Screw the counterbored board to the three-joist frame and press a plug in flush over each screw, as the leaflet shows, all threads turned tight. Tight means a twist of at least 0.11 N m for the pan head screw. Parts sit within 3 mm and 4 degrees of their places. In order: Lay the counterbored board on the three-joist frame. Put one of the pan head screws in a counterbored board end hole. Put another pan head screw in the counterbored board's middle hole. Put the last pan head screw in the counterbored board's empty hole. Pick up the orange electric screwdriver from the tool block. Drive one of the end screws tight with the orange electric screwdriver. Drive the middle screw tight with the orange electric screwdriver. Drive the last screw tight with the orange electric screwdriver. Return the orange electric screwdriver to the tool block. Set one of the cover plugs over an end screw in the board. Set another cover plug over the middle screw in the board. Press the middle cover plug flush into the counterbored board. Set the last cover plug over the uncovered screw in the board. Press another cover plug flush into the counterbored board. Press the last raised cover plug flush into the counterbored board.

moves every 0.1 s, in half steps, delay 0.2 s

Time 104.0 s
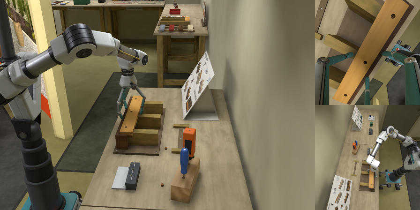C526 R466669588499600500400499509101t500444699i551528699m451528699e434558514

R503452456501480498500t500498500i489494500m510494500
R509460430500470500500i490494500m510494500
R511468409500460500500i489494500m511494500e484496413
R512474401500454500500t500498500i489494500m511494500e482500408
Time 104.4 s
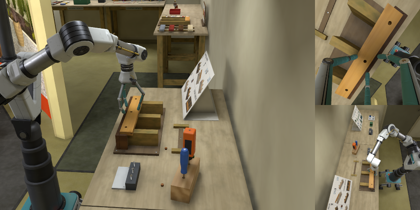C526 R466662585500600500400500504069t500456699i535520700m467519700e432555510

R511480401500452500500i489494500m511494500
R511486405500452500500i495497500m505497500
R511490409498452499500i495497500m503498500
R512494412498452499500t500504500i496498499m504498499
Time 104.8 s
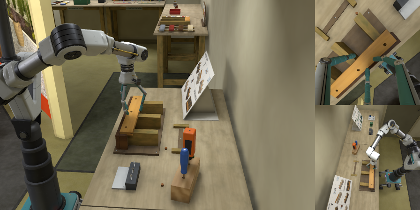C526 R469657570500600501402500480052t500450699i521512700m481511700e429554495

R510494413497450501500t500510499i490494496m511494496
R509498415499450502500t500504500i499499500m500500501
R511498416500450500500t500506500m496502501
R510500418500452500500t500509501i504502502m495503502e476522436
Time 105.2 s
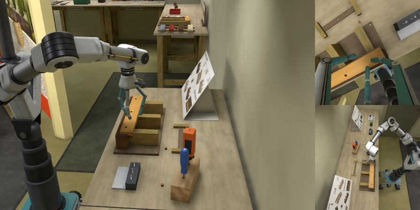C526 R471656555500600500411500454037t500455699i514508698m488507698e426557482

R510502418498452499500t500512500
R509504419498452499500t500512500
R510506418498450499500t500512500
R510508418500450500500t500512500
